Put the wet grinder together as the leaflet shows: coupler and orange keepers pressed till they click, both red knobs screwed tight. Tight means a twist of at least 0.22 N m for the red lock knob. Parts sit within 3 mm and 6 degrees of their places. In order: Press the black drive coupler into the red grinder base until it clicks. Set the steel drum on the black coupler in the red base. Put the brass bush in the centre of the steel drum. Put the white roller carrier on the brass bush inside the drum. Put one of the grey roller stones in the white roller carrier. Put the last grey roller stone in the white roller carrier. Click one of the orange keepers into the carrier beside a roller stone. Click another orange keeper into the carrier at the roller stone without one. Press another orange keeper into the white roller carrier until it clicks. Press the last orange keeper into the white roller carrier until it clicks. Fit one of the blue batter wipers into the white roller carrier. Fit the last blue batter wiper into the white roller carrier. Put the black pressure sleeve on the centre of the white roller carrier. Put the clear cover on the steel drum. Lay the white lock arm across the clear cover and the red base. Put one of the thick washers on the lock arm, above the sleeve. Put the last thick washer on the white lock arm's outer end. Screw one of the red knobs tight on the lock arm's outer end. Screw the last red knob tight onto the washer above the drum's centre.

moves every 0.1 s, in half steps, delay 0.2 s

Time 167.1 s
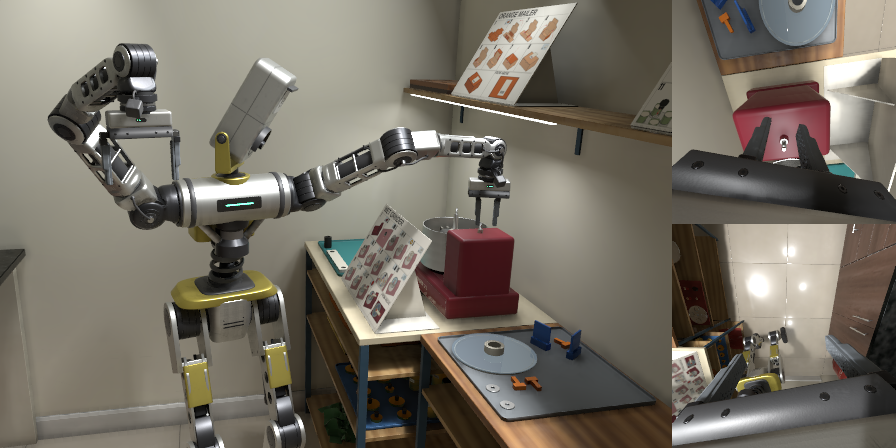C516 R406558527500600500410500457110e358534571 L609614656501600500402501518036e541555626

R498502498 L499500496 B552497434
B548497438
L498500501500502500500 B540497448
L499498504 B528498463
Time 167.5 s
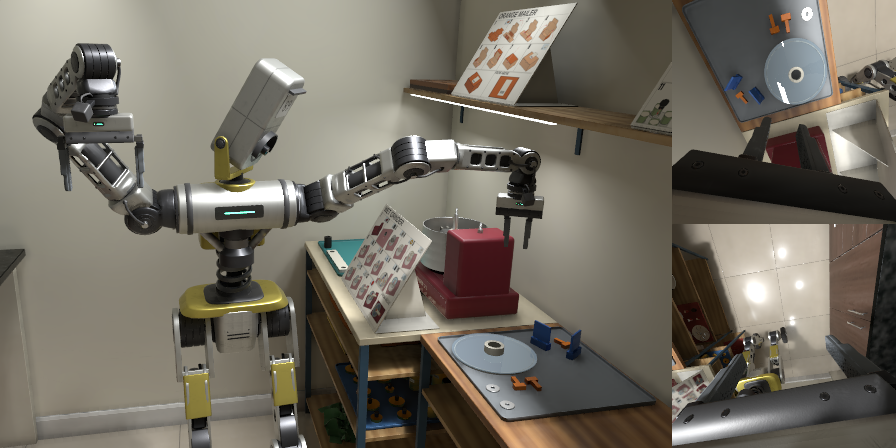C516 R391559512500600500403500475110e352534565 L614614600500600500407500536036e542556585

L500498506500500500500 B514500482
R502496506 L501500508
R504496505 L502502510
hold
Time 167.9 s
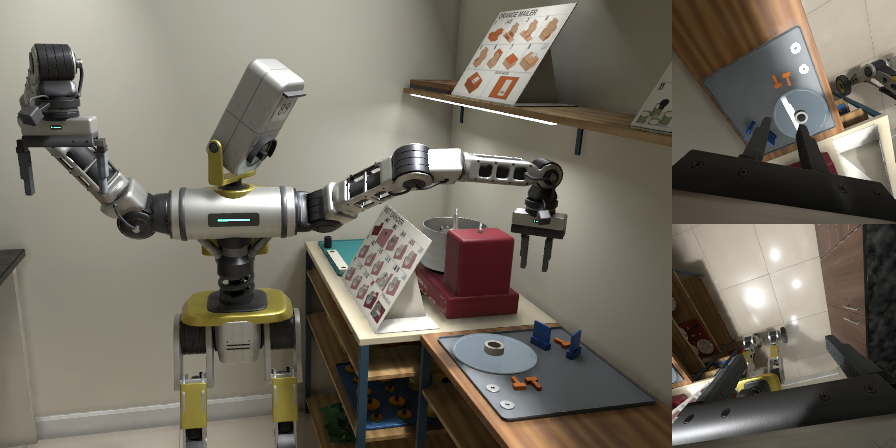C516 R382559506500600500401500484110e350534563 L613614573501600501411500545036e541556569

hold
hold
hold
hold
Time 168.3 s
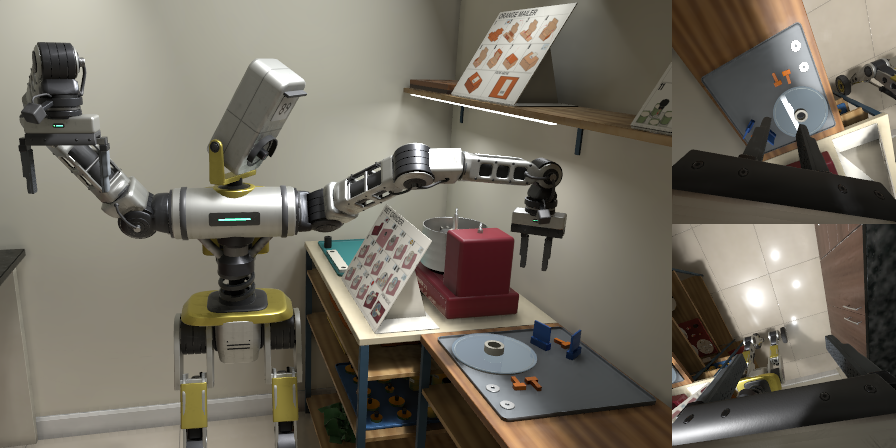C516 R383558506500600500401500484110e350534563 L613614575500600500410500544036e541556570

hold
L501520497500492500500
L502542495500484500500
L506568493500476500500
L509584490500470500500
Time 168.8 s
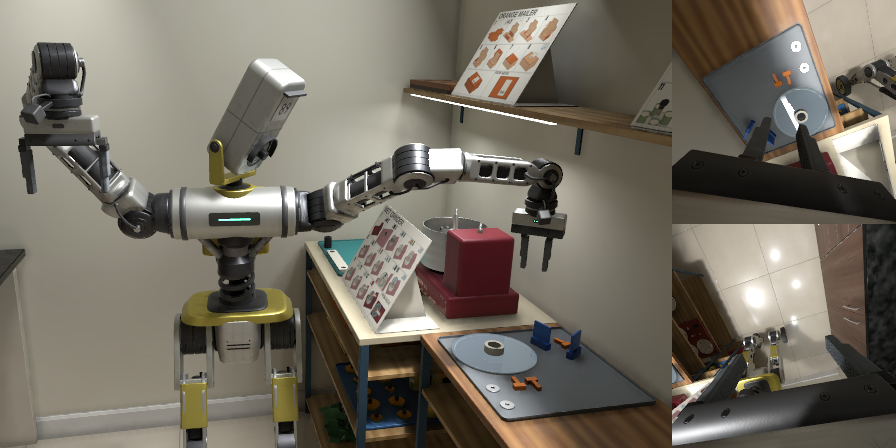C516 R383558506500600500401500484110e350534563 L613617575500600500409500541036e541558569

L508602488500462500500
L509614485500458500500
L509616485500458500500
L510612487499460498500
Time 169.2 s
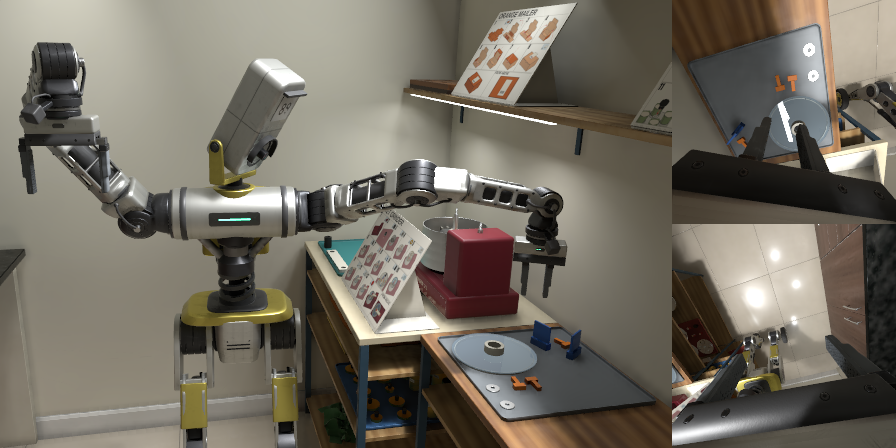C516 R383558506500600500401500484110e350534563 L615636572500600501402500518036e545569565

L508596488497464499500
L505578491497470499500
L506558493500480500500
L505542496500486500500
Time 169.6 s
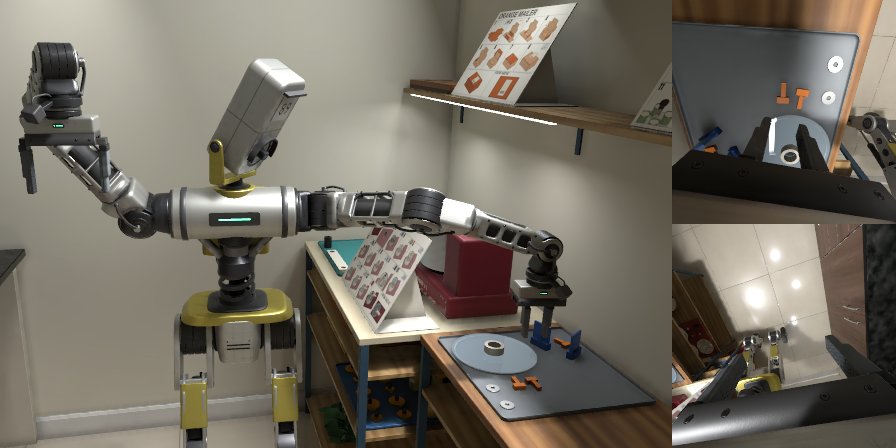C516 R383558506500600500401500484110e350534563 L617658570500600500401500490036e548582565

L502528495500490500500
L501516497499494498500
L500508500
L500502500500500500500
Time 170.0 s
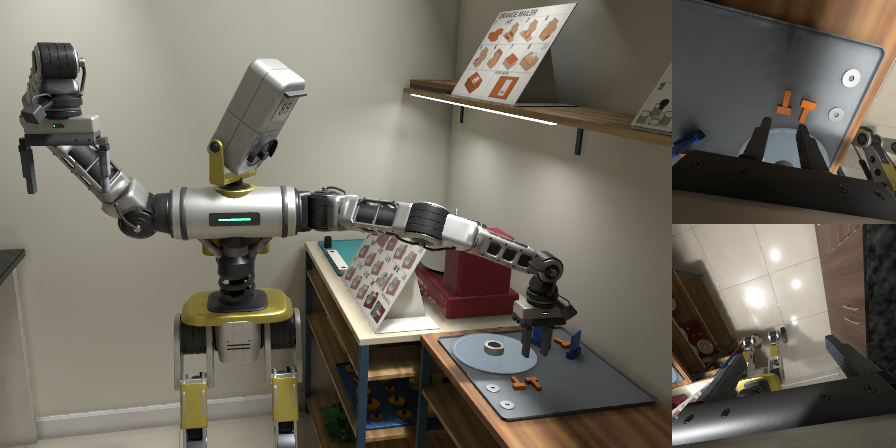C516 R383558506500600500401500484110e350534563 L617667569500600500402500480036e550587566

L500500500
hold
hold
hold
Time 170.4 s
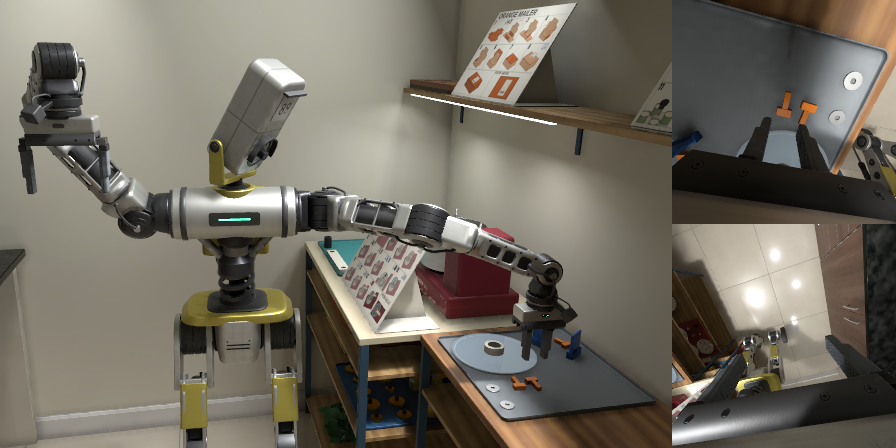C516 R383558506500600500401500484110e350534563 L617667569500600500402500479036e550587566

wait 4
L499500503
hold
L500500500
hold
hold
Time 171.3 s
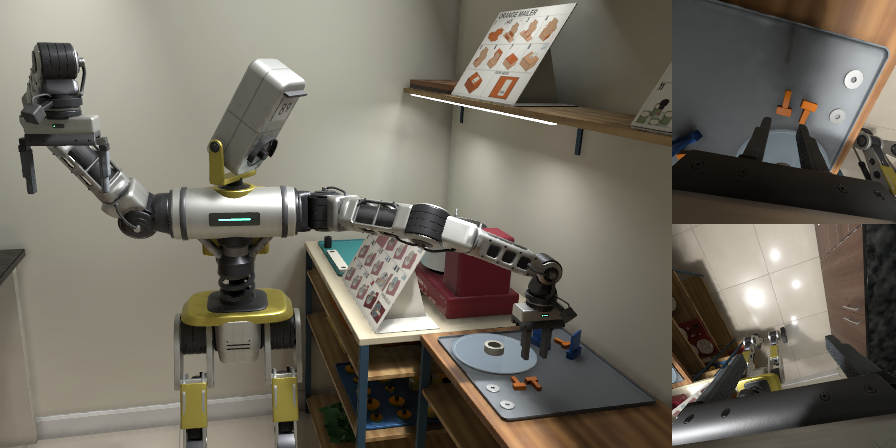C516 R383558506500600500401500484110e350534563 L617667569500600500402500479036e550587565

hold
L500518500500498500500
L500538500
L502552499
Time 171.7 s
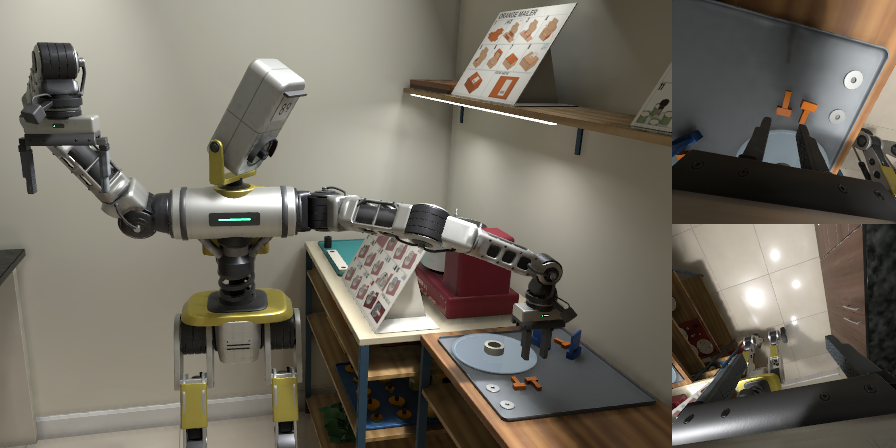C516 R383558506500600500401500484110e350534563 L617668569500600500402500479036e550588566

L501556497
L499550498
L500538500
L500524500
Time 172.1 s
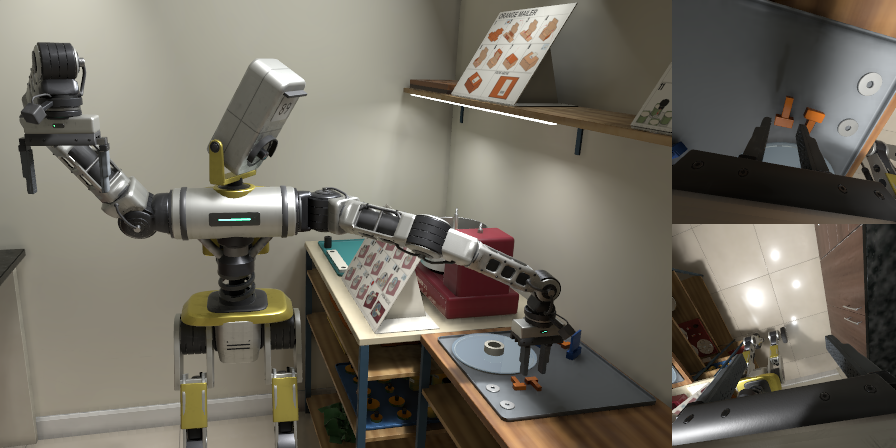C516 R383558506500600500401500484110e350534563 L617679569500600500402500478036e551595567

L500516500
hold
hold
hold
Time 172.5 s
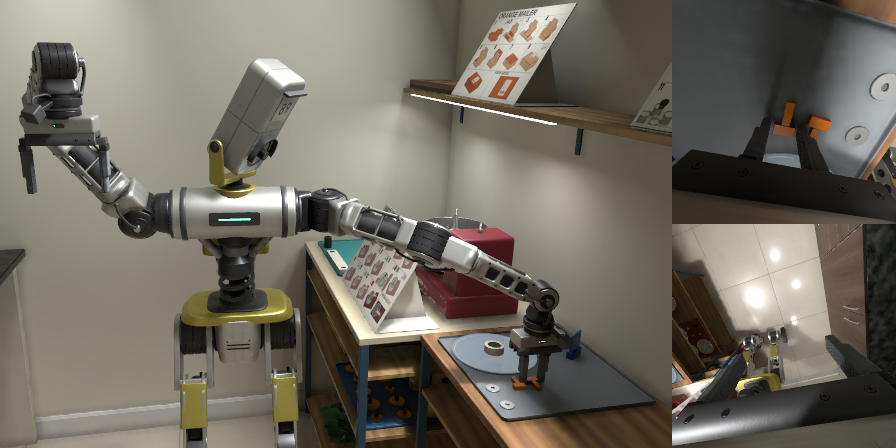C516 R383558506500600500401500484110e350534563 L617683569500600500402500478036e552598568

L500500500500500500497
hold
hold
L500500500500500500497
hold
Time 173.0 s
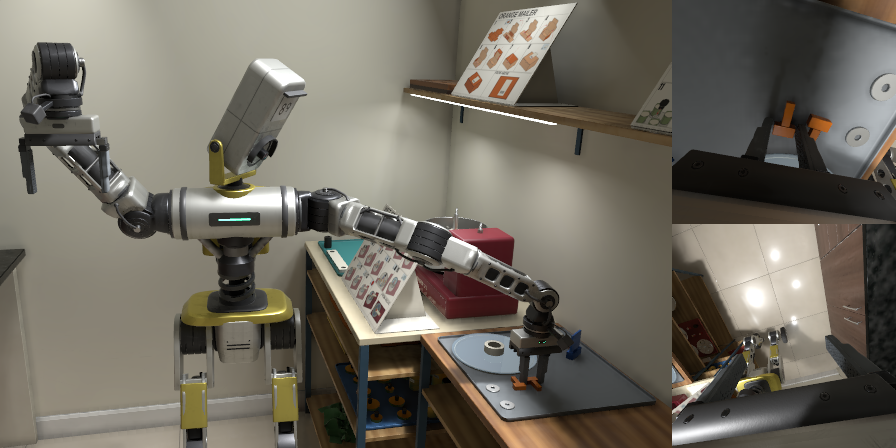C516 R383558506500600500401500484110e350534563 L617683569500600500402500478033e552598568

L500500500500500500497
hold
L500500500500500500497
hold
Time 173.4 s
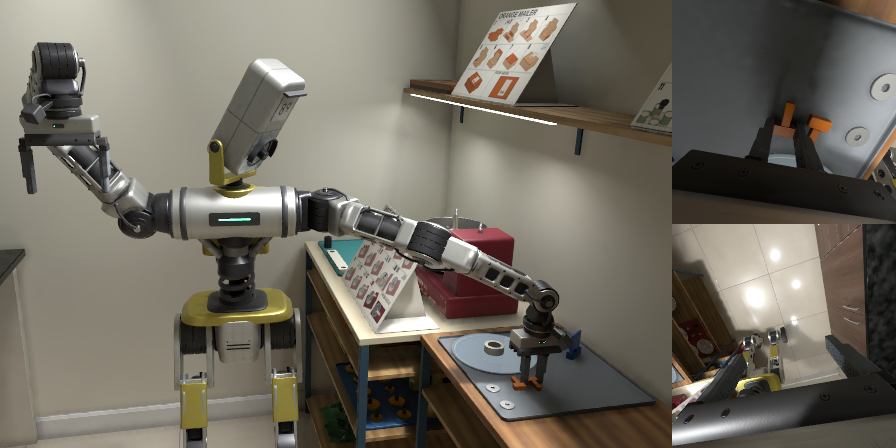C516 R383558506500600500401500484110e350534563 L617683569500600500402500478027e552598568

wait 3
L499480503500498500500
L499456507
L494436522500492500500
L489424541500486500500
L483410559500480500500
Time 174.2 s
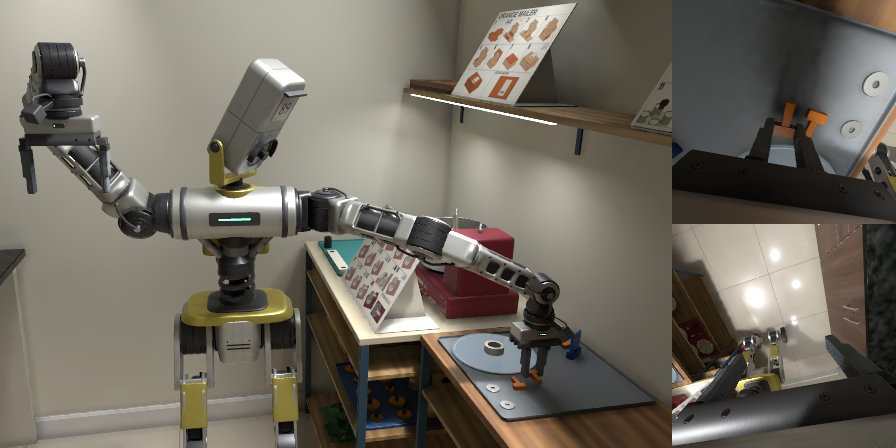C516 R383558506500600500401500484110e350534563 L617675571500600500403500476027e551592566

L483402568500478500500
L483400572501476502500
L481402573501474502500
L481402573501474502500
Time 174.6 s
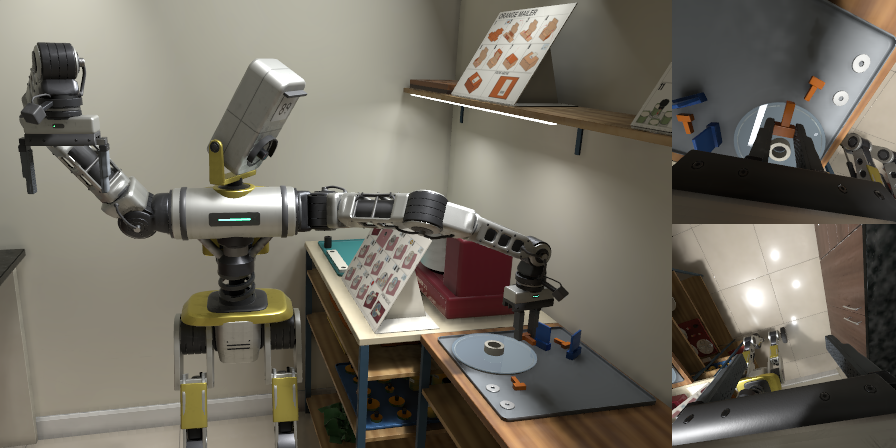C516 R383558506500600500401500484110e350534563 L613655584500600500408500461027e548576566

L481402575501474502500
L481404575500476500500
L480406578500478500500
L480406578501478502500
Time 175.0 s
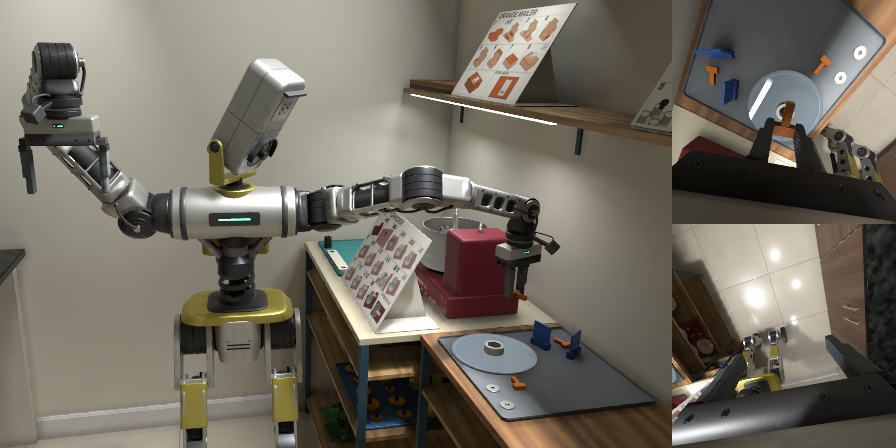C516 R383558506500600500401500484110e350534563 L609634600500600499417500444027e546564569

L480410576503478501500
L482422566503482501500
L486436554500484500500
L491454541500488500500
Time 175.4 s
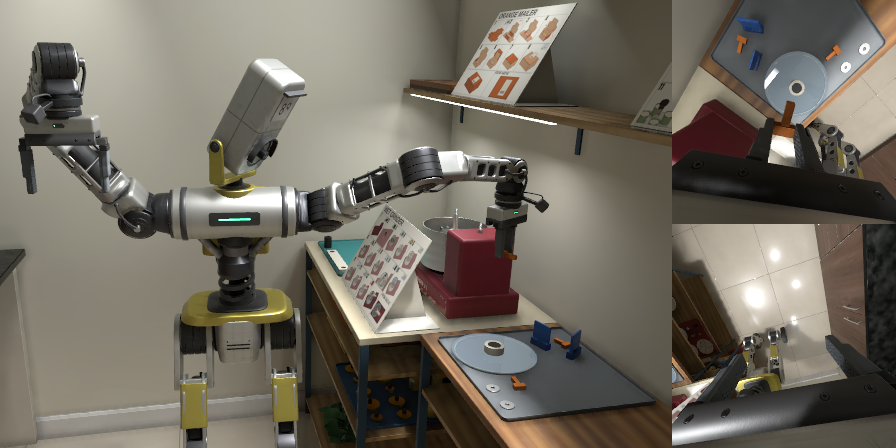C516 R383558506500600500401500484110e350534563 L605615616500600500427500432027e545556575

L493466531501492502500
L495478519501494502500
L496486512500496500500
hold
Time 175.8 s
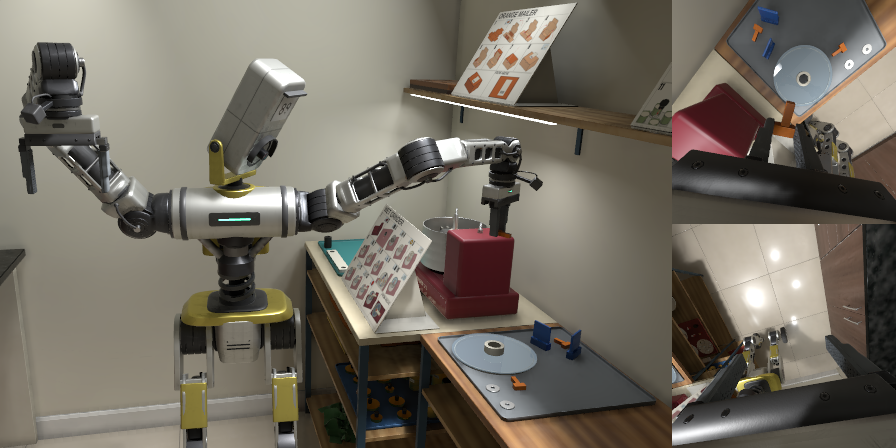C516 R383558506500600500401500484110e350534563 L603607623500600500432500427027e546553579

hold
hold
B496500505
B485500518
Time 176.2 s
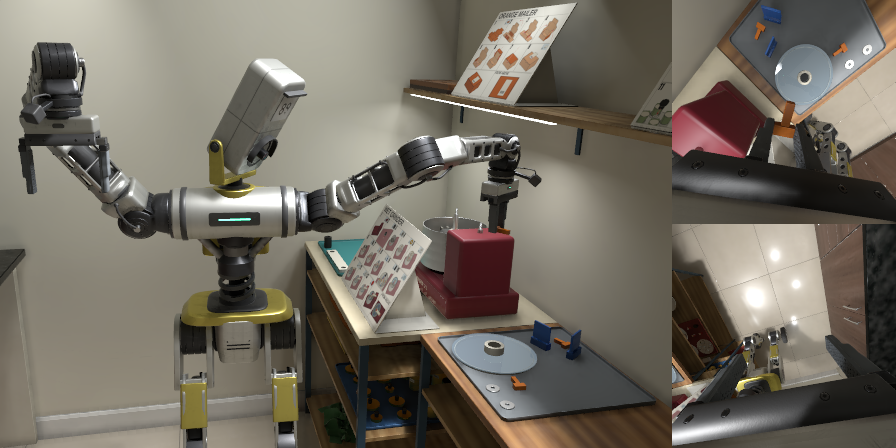C516 R383558506500600500401500484110e350534563 L603606623500600500432500426027e546553579

L500500504 B471499536
R503496507 L500500511 B459498552
B452497561
B451497561
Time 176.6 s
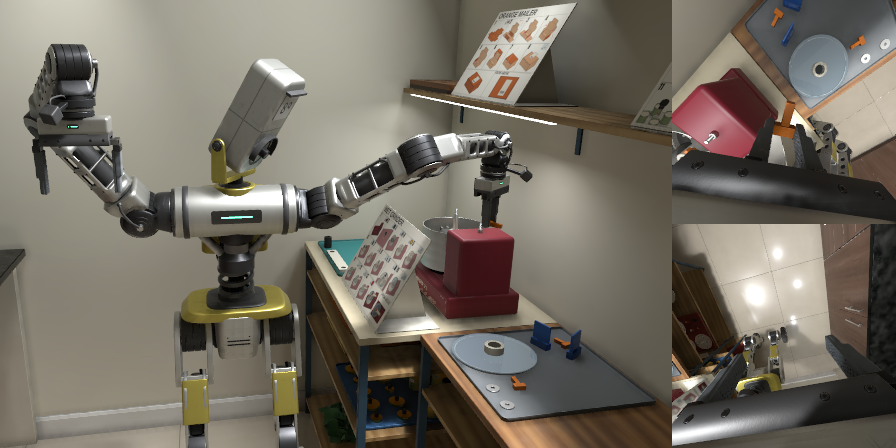C516 R392558512500600500403500475110e354534565 L600606650500600500440500420027e547553600

B458498553
B470499538
B485500520
R499504492 L503500492
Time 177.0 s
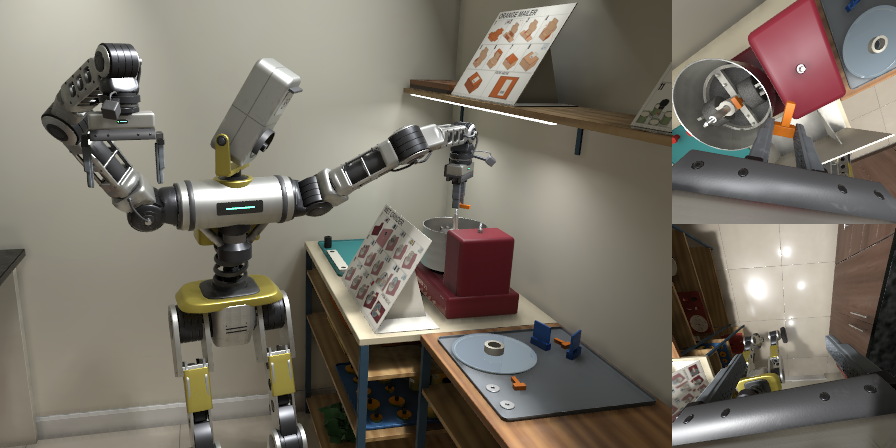C516 R404558525500600500408500460110e359534571 L588606693500600499453499412027e544553636

hold
hold
hold
hold
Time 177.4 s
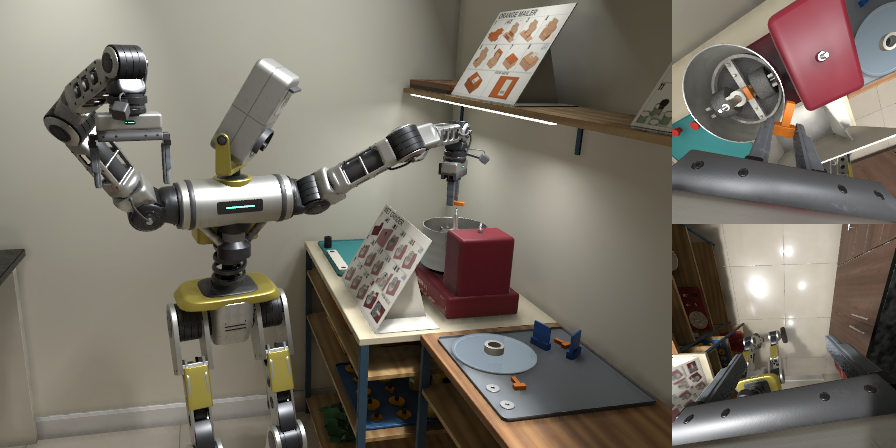C516 R405559524500600500409500459110e359534571 L588606694500600500453500412027e544553637

hold
hold
hold
L500498518505504509500
L499496540511510519500
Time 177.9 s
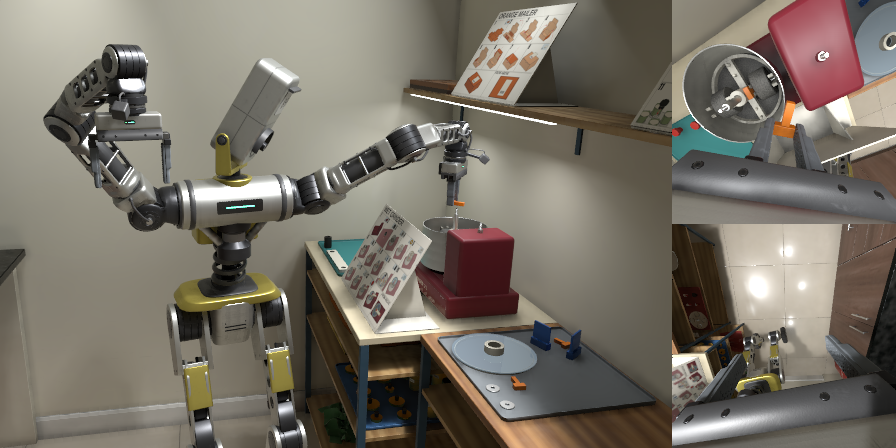C516 R405558524500600500409500459110e359534571 L587606695500600500453500411027e544553637

L501494566518516528500
L501494585523522535500
L503496596530526540500
L503502598532526542500
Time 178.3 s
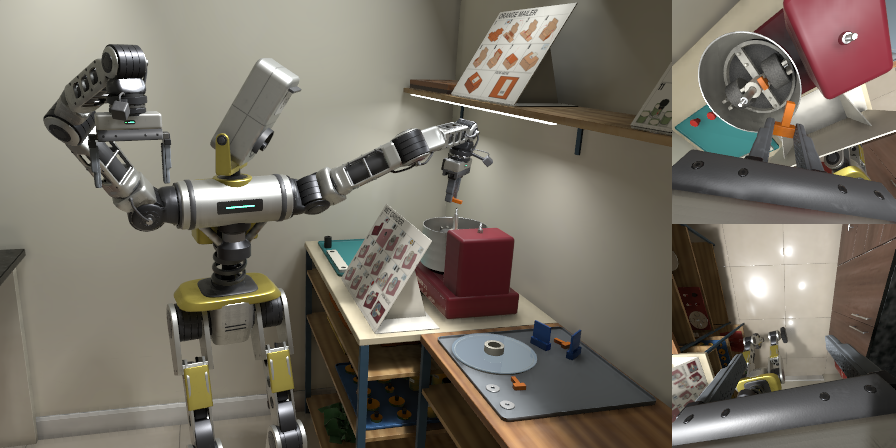C516 R405558524500600500409500459110e359534571 L588605707482597513444500417027e549558647

L503512584531524538500
L501522564528520530500
L501528538521516521500
L500532518514512514500
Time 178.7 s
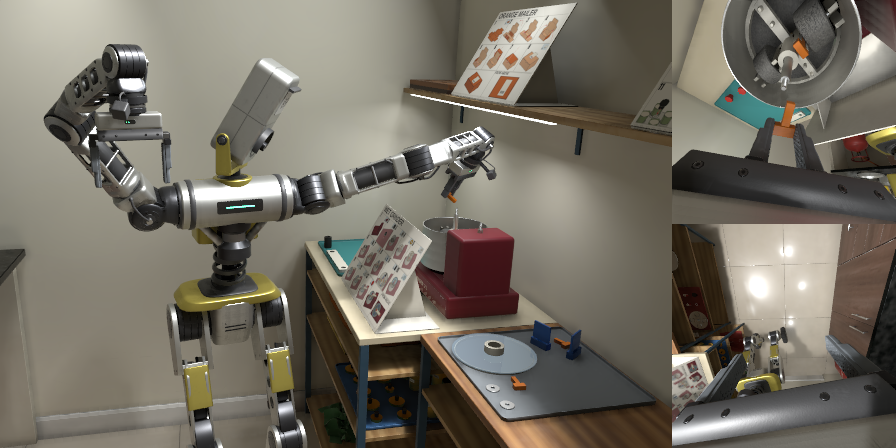C516 R405558525500600500409500459110e359534571 L588607725460583538430500428027e555570658

L501526506509506507500
L502516500505504503500
L509508491497502496500
L514502484490500489500
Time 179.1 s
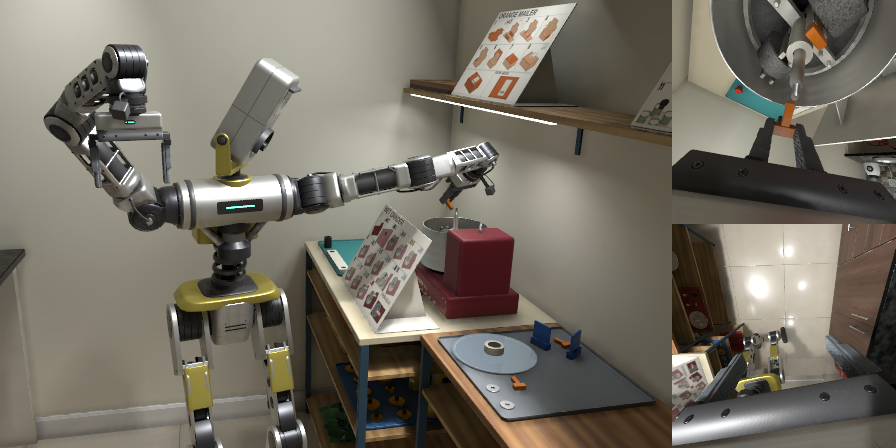C516 R405558524500600500409500459110e359534571 L588613728457577547426500433027e556575657

L514494484479500481500
L512490486470500474500
L514488484463500467508
L516488482463500467500
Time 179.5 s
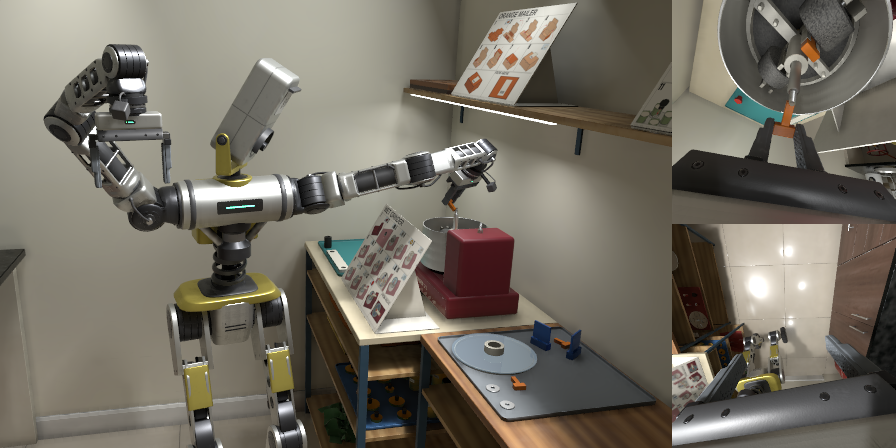C516 R405558525500600500409500459110e359534571 L590612725467587536426500432028e554570658

L516490482463500467500
L514492484465500468500
L511492490470500472500
L507490495477498479500
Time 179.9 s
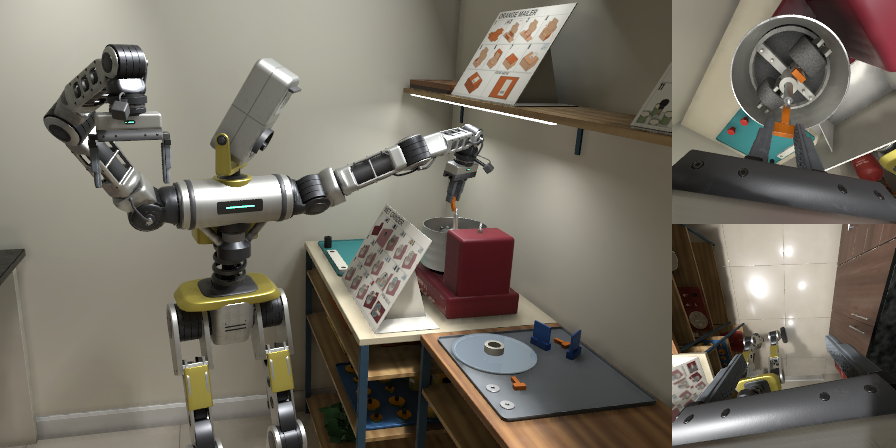C516 R405558524500600500409500459110e359534571 L594610722490599511426500433028e550560663

L502494498486486488500
L500496502495470495500
L501496504500456498500
L501496506502446500500
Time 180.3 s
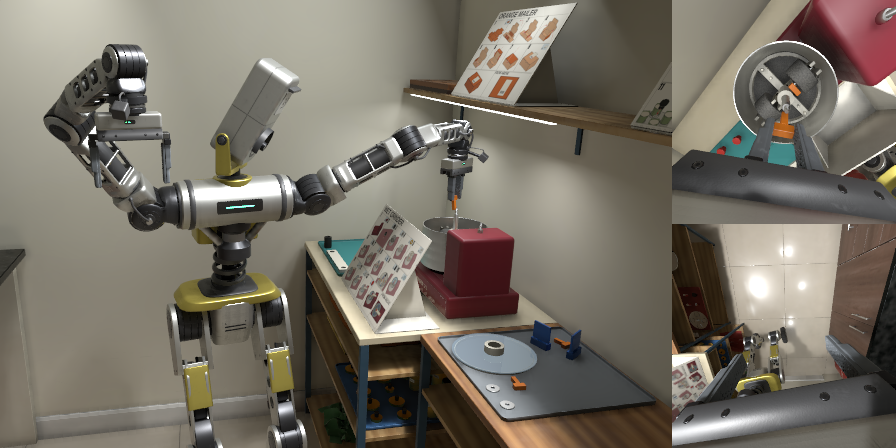C516 R405558525500600500409500459110e359534571 L594608721500600499434500425028e548557666

L499498506500442502500
L499498506500442502500
L501498504500442500500
L501496504500442500500
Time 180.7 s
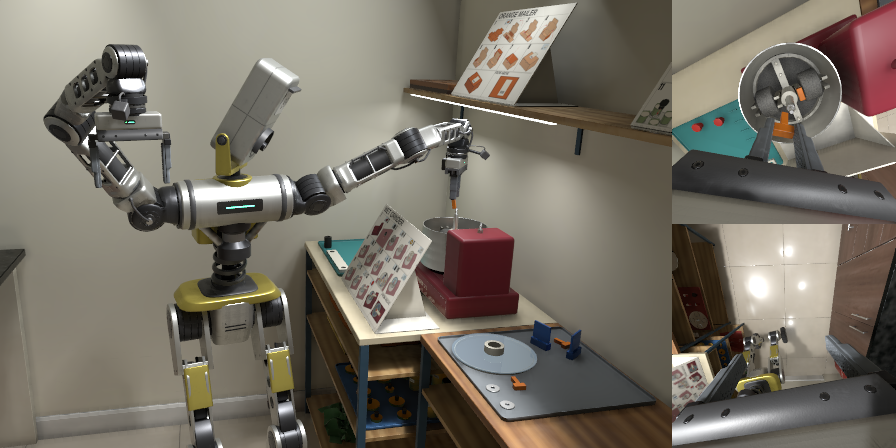C516 R405558524500600500409500459110e359534571 L594608722500600500469500405028e549559666

L499496506500442500500
L499498506500442500500
L501498506500440500500
L501496504500440500500
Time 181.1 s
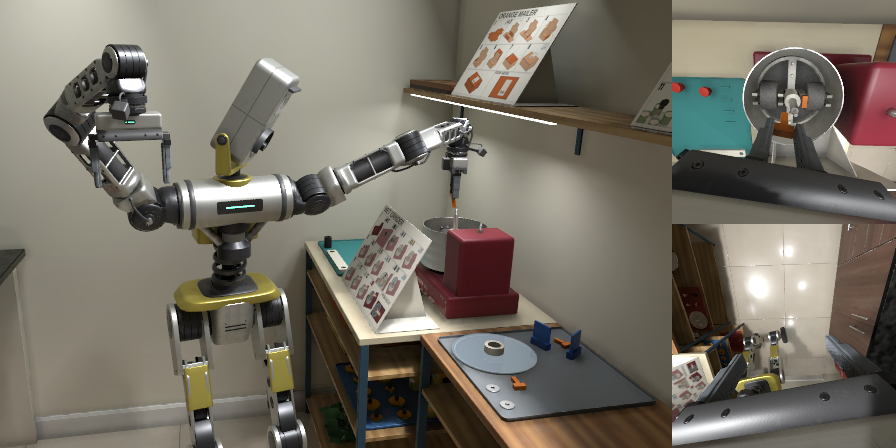C516 R405558524500600500409500459110e359534571 L594607724500600500512500401028e550560667

L501498504498442500500
L501498504496442503500
L499500504494442503500
L499502504492442503500
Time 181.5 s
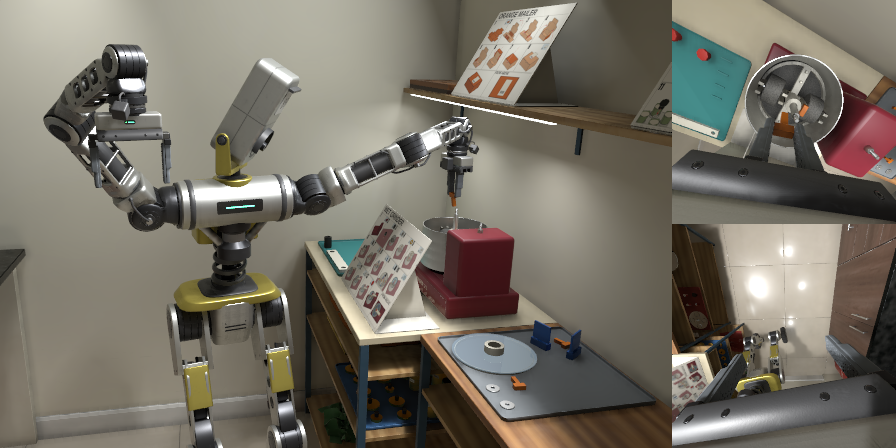C516 R405558524500600500409500459110e359534571 L594606724499600499553499415028e550562669

L501502504492442503500
L500502502493442505500
L500502502493442505500
L500500502492442503500
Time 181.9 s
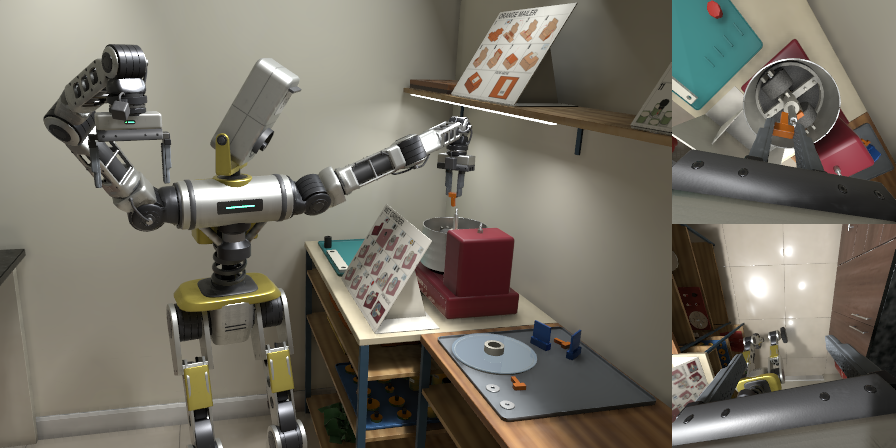C516 R405558524500600500409500459110e359534571 L594607725499600493584497445028e550564674

L500500502492442503500
L501502504492442503500
L503502504492440503500
L503504504492444503500
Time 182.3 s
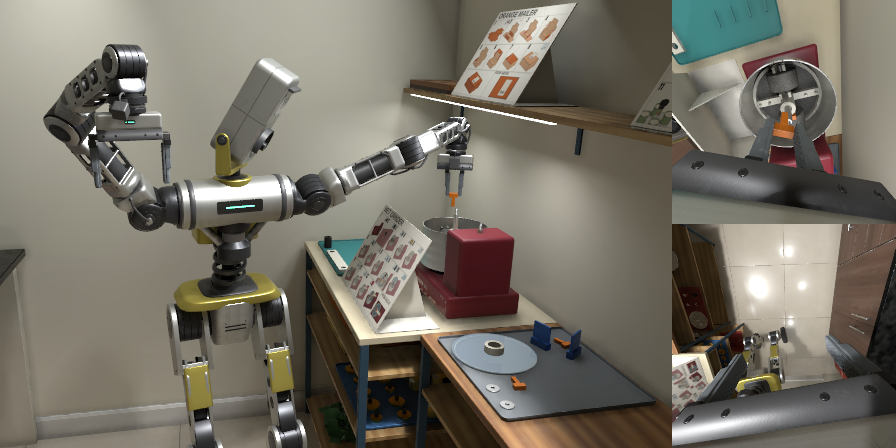C516 R405558524500600500409500459110e359534571 L594607726500599487599498485028e549565678

L500522502494456503500
L500540502496470503500
L500546502498484502500
L500540500
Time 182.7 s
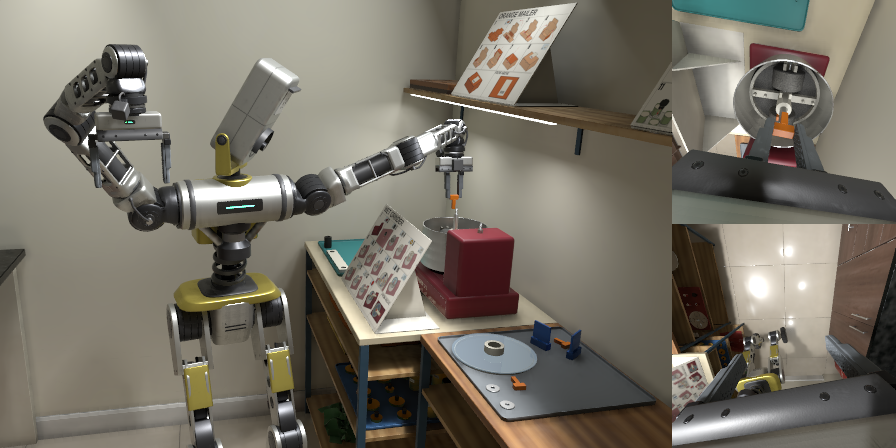C516 R405558524500600500409500459110e359534571 L595611726503599483598500518028e550566678

L500530500
L500520500500500500500
hold
hold
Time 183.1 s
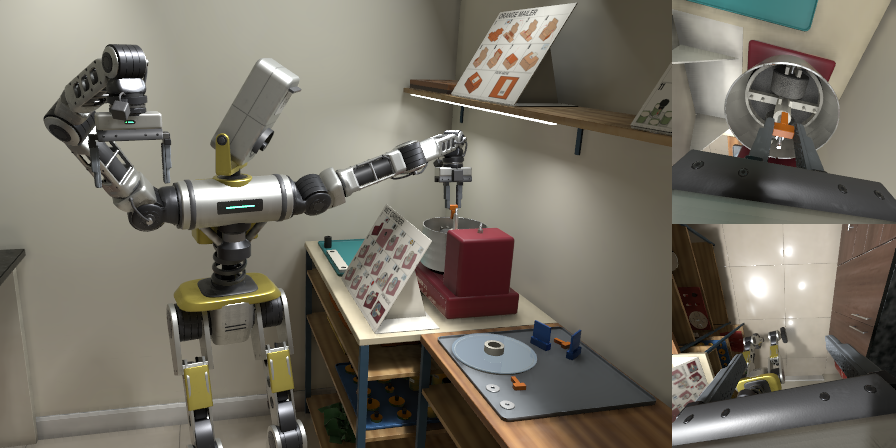C516 R405558524500600500409500459110e359534571 L595618726503598483598500521028e551569677

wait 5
L500500498
hold
hold
hold
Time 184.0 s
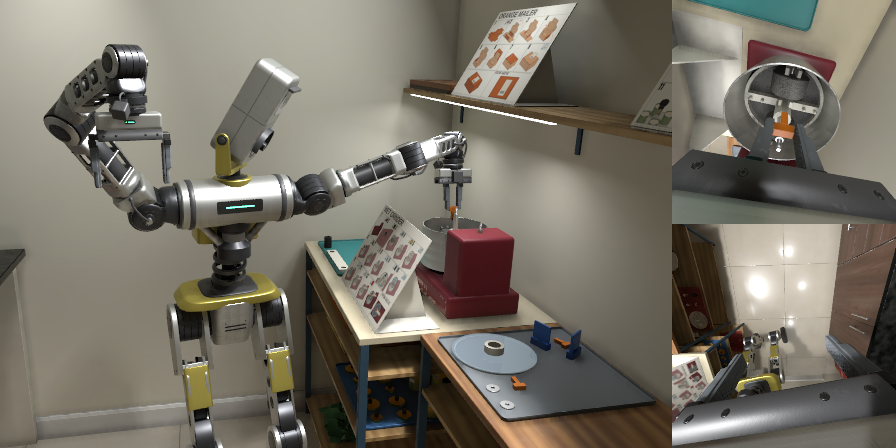C516 R405558524500600500409500459110e359534571 L595618726503598483598500521028e551569677

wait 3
L502518500498500500490
L502536500
L502544502
L500538502
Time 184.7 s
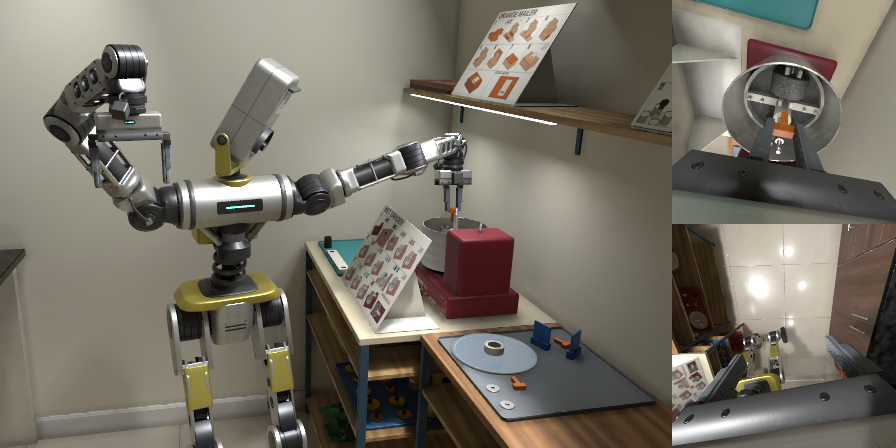C516 R405558524500600500409500459110e359534571 L595622726503598482598501521027e551570677

L500528500
L500522500
L500524500
L500530500
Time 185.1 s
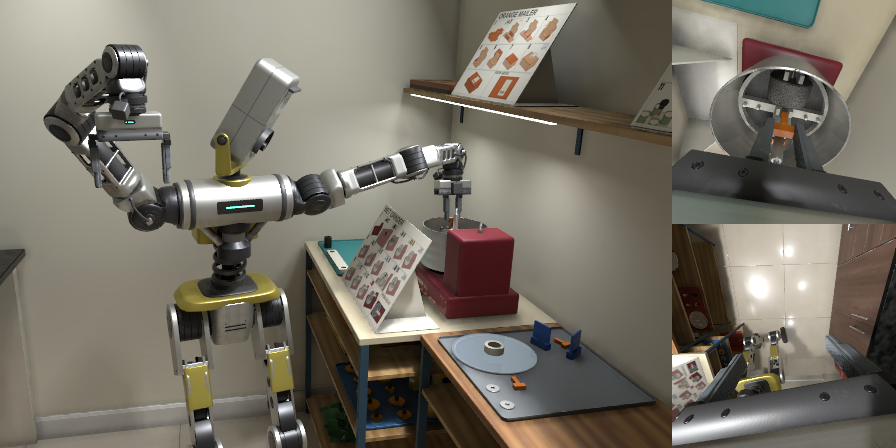C516 R405558524500600500409500459110e359534571 L595629726503598482598501521027e552572677

L500530500
L500530500
L500526500
L500522500
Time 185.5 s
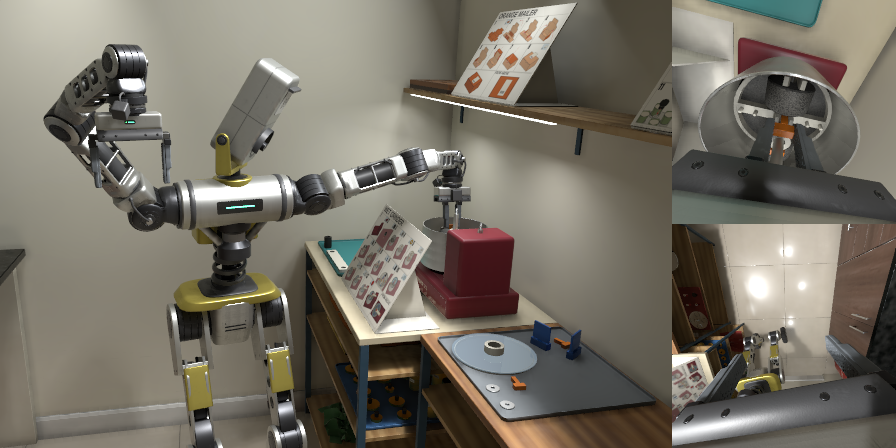C516 R405558524500600500409500459110e359534571 L595635726503598482598501521027e553574677

L500520500
L500524500498500500500
L500524500
hold
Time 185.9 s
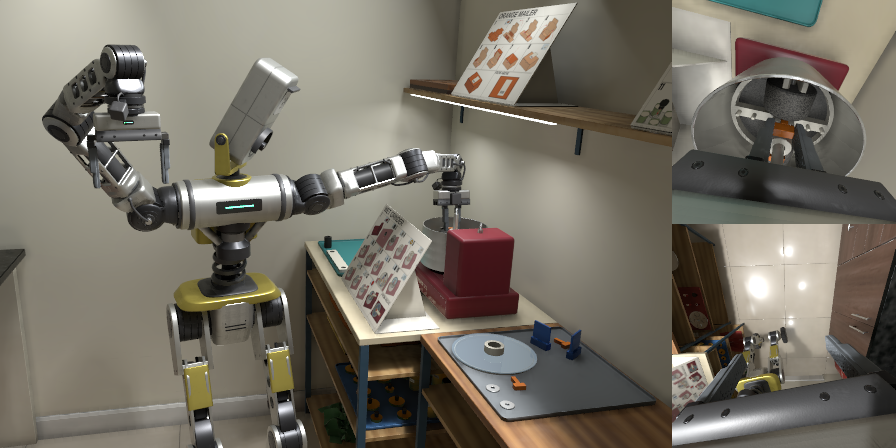C516 R404559524500600500409500459110e359534571 L595636726504598482598500521027e553574677

L502518500
L502512500
L502506500
L500502500
hold
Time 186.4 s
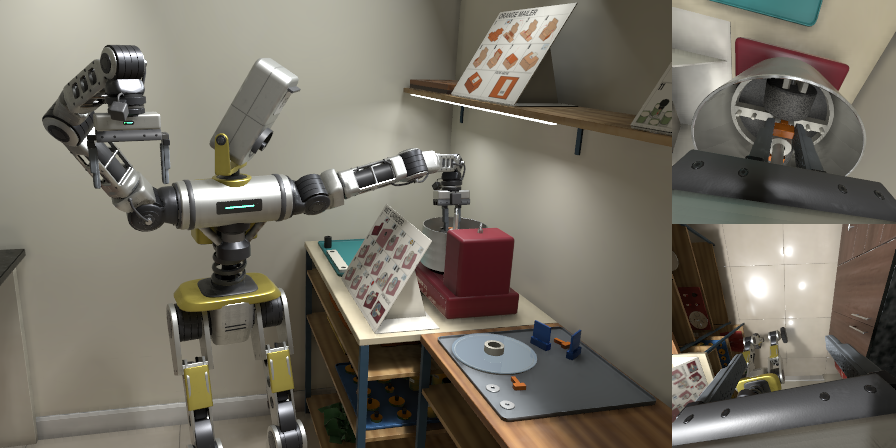C516 R405559524500600500409500459110e359534571 L595636726504598482598500521027e553574677

hold
hold
L500502500500500500510
L500502500500500500509
hold
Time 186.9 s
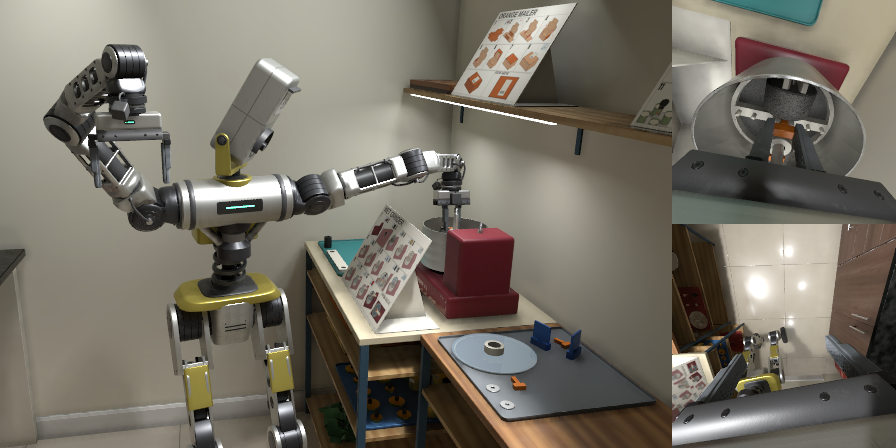C516 R405558524500600500409500459110e359534571 L595636726504598482598500521027e553574677

hold
hold
hold
L502478500
L500454500
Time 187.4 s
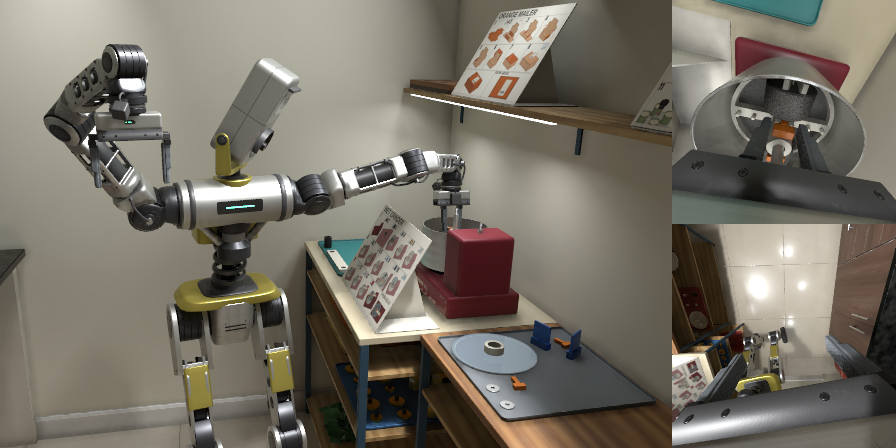C516 R405558524500600500409500459110e359534571 L595637726504598482598500521036e553574677

L500428500
L501414496502498502500
L506410469504498501500
L511418434506498501500
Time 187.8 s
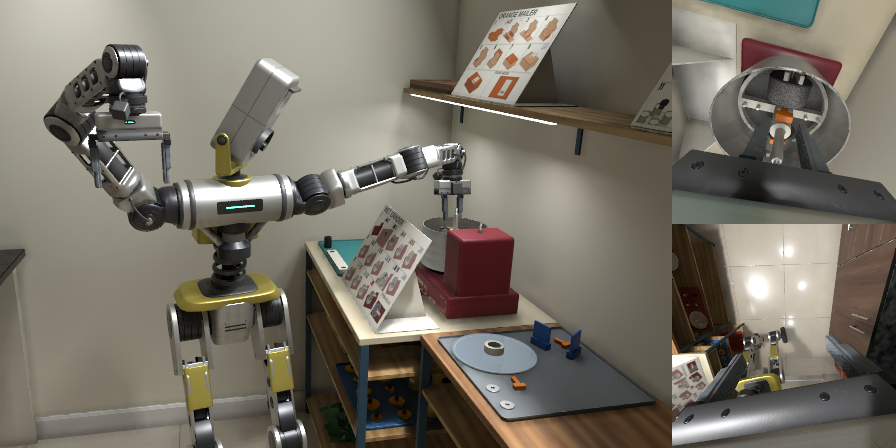C516 R405558525500600500409500459110e359534571 L595623726503598483598500521036e552570677

L515444405508498501500
L519472386506498503500
L520490378506498503500
L522498378506498503500
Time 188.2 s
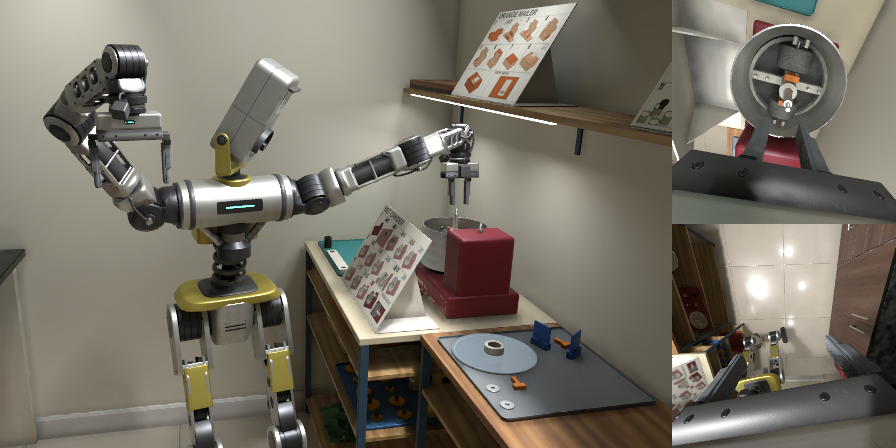C516 R405558524500600500409500459110e359534571 L598610708503599488597500523036e551562658

L522500378506500501500
L520502378506500501500
L520510378506498501500
L520518380506498503500
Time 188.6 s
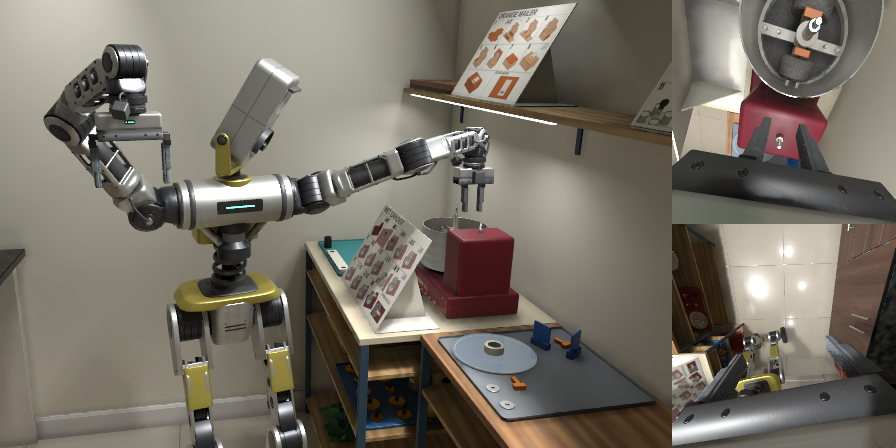C516 R405558524500600500409500459110e359534571 L603610682502600493597500523036e549562637

L519536388505498503500
L516550399504498501500
L513560419504498501500
L510560440
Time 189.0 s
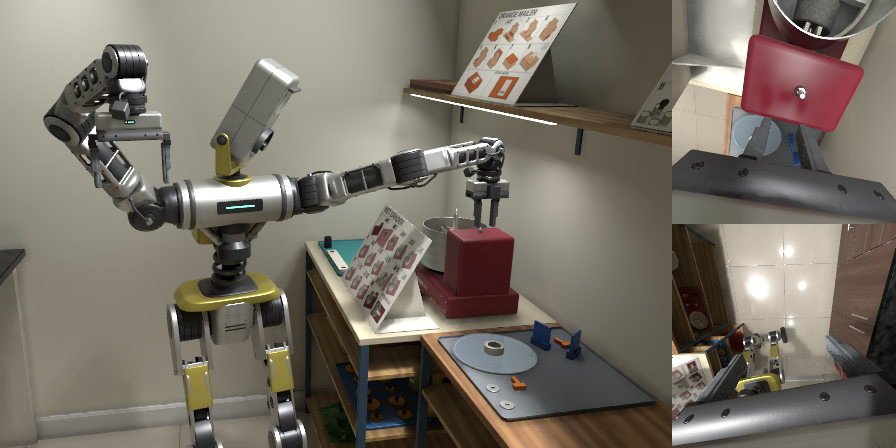C516 R405558524500600500409500459110e359534571 L606618658500600498597500525036e545568622

L509550460502500500500
L505536475
L502524484
L501516490
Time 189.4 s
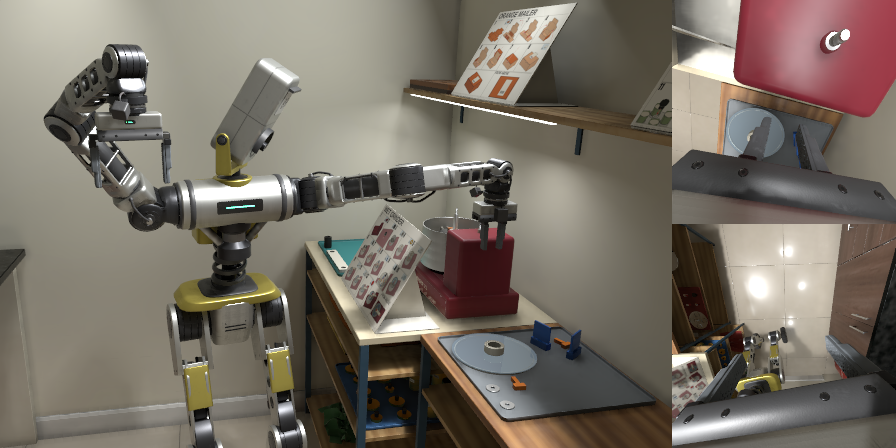C516 R405558524500600500409500459110e359534571 L608628648500600500597500526036e543574616

L501508496
hold
hold
B501500499
